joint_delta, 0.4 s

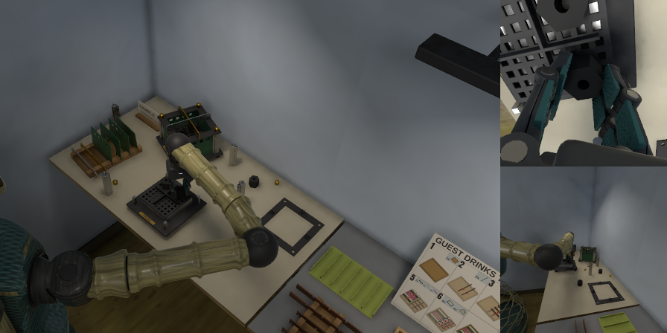R joints 106 82 77 120 -87 -92 19, 577 -467 887, 0 0 -100, 32 -95 0, 35. Torso joints 536. Base. Camera -675 -596 2332, 69 -7 -72, -2 -100 8

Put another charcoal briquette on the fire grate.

R499502498501498502499490 B500500500
